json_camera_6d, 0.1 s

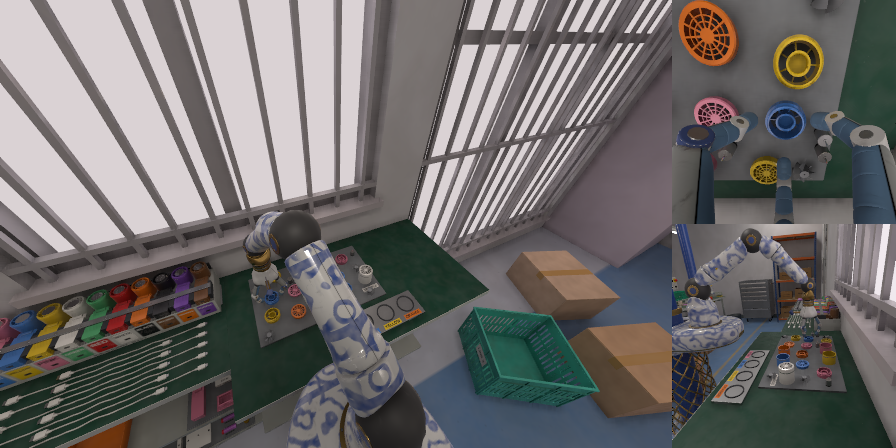R -250 257 856, 0 77 64, -100 -6 7, 65, tips 0 -40 147, 35 21 147, -35 20 147. Base. Camera 1549, 0 -77 -63
{"arm": {"position": [-0.250, 0.257, 0.856], "rotation": [-0.094, 0.634, -0.768, -0.996, -0.062, 0.071], "gripper": 0.065, "thumb": [0.000, -0.040, 0.147], "index": [0.035, 0.021, 0.147], "middle": [-0.035, 0.020, 0.147]}, "base": [0.000, 0.000, 0.000]}

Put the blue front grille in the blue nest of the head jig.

{"arm": {"position": [-0.251, 0.269, 0.863], "rotation": [-0.095, 0.627, -0.773, -0.996, -0.062, 0.072], "gripper": 0.066, "thumb": [0.000, -0.041, 0.147], "index": [0.035, 0.021, 0.147], "middle": [-0.035, 0.021, 0.147]}, "base": [0.000, 0.000, 0.000]}
